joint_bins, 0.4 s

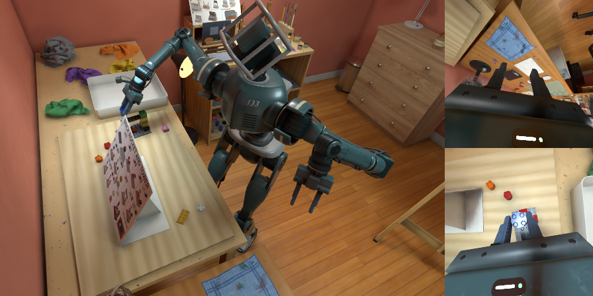R joints 70 118 -82 129 -110 46 38, 337 -508 166, 56 -16 -81, -28 -96 -1, 30. L joints 123 107 -88 139 -91 99 -136, 305 412 283, 46 11 -88, -25 97 0, 50. Torso joints 381. Base. Camera 899 509 1037, -57 -42 -71, -65 76 7

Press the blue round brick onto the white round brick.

126 129 121 125 123 120 128 1 128 128 128 128 128 128 128 116 128 128 128 128
